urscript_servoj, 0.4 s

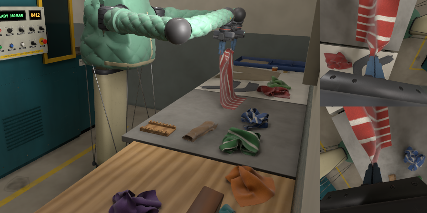R joints 87 22 -83 110 94 -97 -1, 632 91 1129, -8 0 -100, 100 0 -8, 2. L joints 88 64 -83 122 95 -97 -32, 631 315 1128, -8 0 -100, -100 1 8, 2. Torso joints 757. Base. Camera 1228 -1631 1393, -48 82 -32, 86 51 2
servoj([1.5185, 0.3760, -1.4420, 1.9233, 1.6383, -1.6939, -0.0156]) # right
rq_move(251) # right
servoj([1.5343, 1.1195, -1.4507, 2.1317, 1.6606, -1.6910, -0.5593]) # left
rq_move(251) # left
set_torso([0.757])
set_base([0.000, 0.000, 0.0000])

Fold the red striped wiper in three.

servoj([1.4572, 0.3813, -1.4641, 1.9813, 1.6496, -1.6724, 0.0298]) # right
rq_move(255) # right
servoj([1.4743, 1.1558, -1.4735, 2.1961, 1.6657, -1.6720, -0.5309]) # left
rq_move(253) # left
set_base([0.000, 0.000, 0.0001])
